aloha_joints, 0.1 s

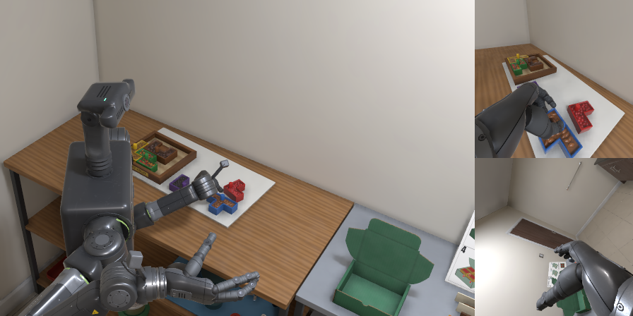R joints 97 130 -51 131 106 -36 115, 268 -433 635, 78 60 16, 62 -76 -20, 96, tips 15 -12 123, 21 106 124, 4 106 125, -13 107 122, -28 104 102. L joints -1 1 3 120 -50 -98 114, 363 403 103, 56 34 -76, 50 -86 -1, 18, tips 15 -24 125, 15 -70 125, 6 -44 74, -10 -40 66, -21 -39 60. Torso joints 378. Base. Camera 106 -1195 1474, 16 78 -61, 99 -14 7
[-0.022, 0.024, 0.051, 2.093, -0.881, -1.705, 1.996, 0.19, 0.015, -0.024, 0.125, 0.015, -0.070, 0.125, 0.006, -0.044, 0.074, -0.010, -0.040, 0.066, -0.021, -0.039, 0.060, 1.694, 2.268, -0.888, 2.283, 1.854, -0.624, 2.015, 1.00, 0.015, -0.012, 0.123, 0.021, 0.106, 0.124, 0.004, 0.106, 0.125, -0.013, 0.107, 0.122, -0.028, 0.104, 0.102, 0.378, 0.000, 0.000, 0.000]

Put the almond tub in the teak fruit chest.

[-0.041, 0.050, 0.021, 2.075, -0.830, -1.674, 2.022, 0.19, 0.015, -0.024, 0.125, 0.015, -0.070, 0.126, 0.006, -0.044, 0.074, -0.010, -0.040, 0.066, -0.021, -0.039, 0.060, 1.695, 2.268, -0.890, 2.283, 1.854, -0.623, 2.013, 1.00, 0.015, -0.012, 0.123, 0.021, 0.106, 0.124, 0.004, 0.106, 0.125, -0.013, 0.107, 0.122, -0.028, 0.104, 0.102, 0.379, 0.000, 0.000, 0.000]
